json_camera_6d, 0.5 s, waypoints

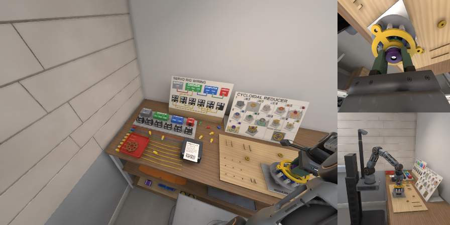R 586 254 529, 0 74 67, 61 -53 59, 35. Base. Head 18 42. Camera 697, 0 -74 -67
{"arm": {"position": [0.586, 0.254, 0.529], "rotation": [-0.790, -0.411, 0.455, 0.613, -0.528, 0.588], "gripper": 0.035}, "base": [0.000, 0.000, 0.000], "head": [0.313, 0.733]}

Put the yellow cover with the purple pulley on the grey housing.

{"arm": {"position": [0.586, 0.263, 0.537], "rotation": [-0.776, -0.423, 0.469, 0.631, -0.518, 0.577], "gripper": 0.000}, "base": [0.000, 0.000, 0.001], "head": [0.312, 0.733]}
